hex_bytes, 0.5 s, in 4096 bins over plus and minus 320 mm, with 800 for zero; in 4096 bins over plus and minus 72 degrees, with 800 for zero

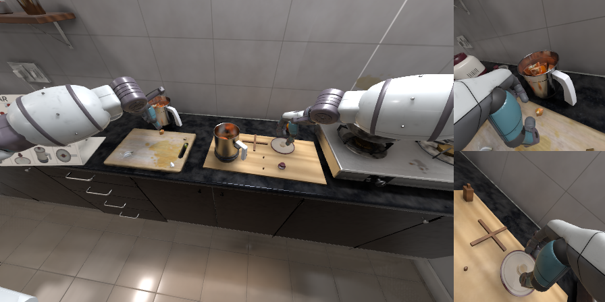R 273 473 532, 0 100 0, -18 0 98, 46, tips 21 25 153, 34 91 154, 9 91 155. L -344 445 595, 14 98 13, 67 1 -75, 21, tips 24 -29 133, 25 -87 135, 9 -54 93. Base. Head 10 47. Camera 548, 0 73 68, 100 0 0

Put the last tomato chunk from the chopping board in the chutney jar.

8008008008008008009C080080080080080080080080080083179388380D81A772D17800800800800800800800800800800800800800800
